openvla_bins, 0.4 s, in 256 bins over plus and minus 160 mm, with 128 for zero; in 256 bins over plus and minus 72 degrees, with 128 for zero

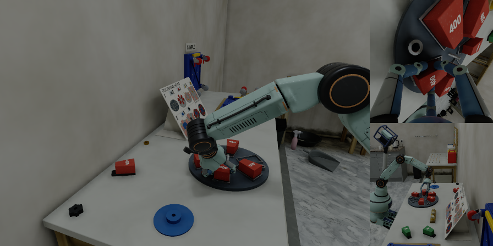R 124 169 802, 32 53 78, 74 -66 14, 38, tips 0 -17 144, 13 7 146, -43 24 148. Base. Camera 499, 0 -93 -36

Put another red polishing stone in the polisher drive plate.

128 129 128 128 128 128 119 128 112 129 144 133 129 104 141 130 128 128 128
